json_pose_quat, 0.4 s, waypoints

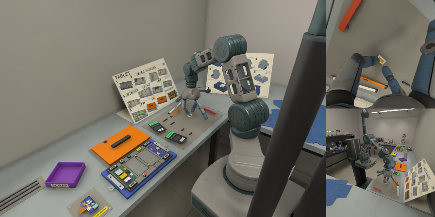R 537 -208 862, 0 0 -100, 7 100 0, 15, tips 0 -17 158, 124 0 138, 0 17 157, -124 0 138. Base. Camera -138 514 1473, 68 -52 -52, -63 -78 -4
{"arm": {"position": [0.537, -0.208, 0.862], "rotation": [0.001, -0.033, -0.999, 0.000], "gripper": 0.015, "thumb": [0.000, -0.017, 0.158], "index": [0.124, 0.000, 0.138], "middle": [0.000, 0.017, 0.157], "ring": [-0.124, 0.000, 0.138]}, "base": [0.000, 0.000, 0.000]}

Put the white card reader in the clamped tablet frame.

{"arm": {"position": [0.536, -0.207, 0.844], "gripper": 0.016, "middle": [0.000, 0.017, 0.158]}}
